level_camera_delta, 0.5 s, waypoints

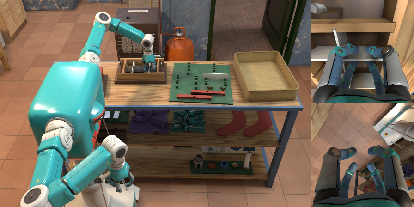R -171 1027 716, 0 100 0, 6 0 100, 34, tips 0 -24 123, 24 0 123, 0 24 123, -24 0 123. L -82 1171 1691, -1 100 2, 66 2 -75, 23, tips 0 18 123, 18 0 123, 0 -18 123, -18 0 123. Base. Camera 1240, -2 65 76, 100 4 0

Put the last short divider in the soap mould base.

R501501499500500500501t500500500i500500500m500500500r499500500 L500480500500500501505t500503500i504500500m500497501r497500500 B500500500
